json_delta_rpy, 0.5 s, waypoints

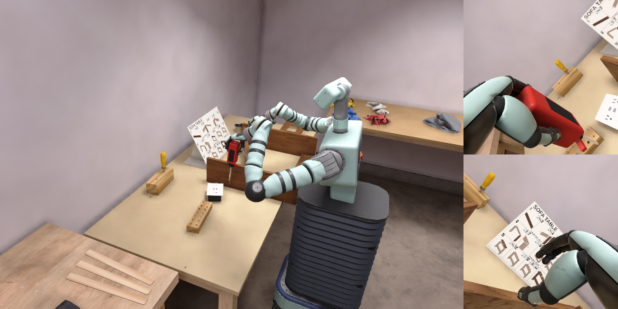R 540 -220 1012, 26 0 -97, 97 0 26, 48, tips 13 9 104, 18 70 106, 3 70 105. L 497 203 1082, 21 0 -98, -98 0 -21, 37, tips 12 -15 105, 17 -64 105, 4 -64 106. Base. Camera -1 1460 1787, 33 -82 -47, -92 -39 4

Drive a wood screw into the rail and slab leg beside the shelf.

{"right": {"position": {"x": 0.0, "y": -0.1, "z": 0.0}, "thumb": {"thumb_x": 0.4, "thumb_y": 0.4, "thumb_z": -0.3}, "index": {"index_x": 0.0, "index_y": 0.5, "index_z": -0.2}, "middle": {"middle_x": 0.0, "middle_y": 0.1, "middle_z": 0.0}}, "left": {"position": {"x": 108.7, "y": 24.6, "z": -90.7}, "rotation": {"roll": 0.1, "pitch": 4.3, "yaw": -0.2}, "grip": 0.27, "thumb": {"thumb_x": 2.1, "thumb_y": -28.8, "thumb_z": -9.0}, "index": {"index_x": 0.5, "index_y": 10.4, "index_z": -2.2}, "middle": {"middle_x": -0.4, "middle_y": 13.0, "middle_z": -4.5}}}
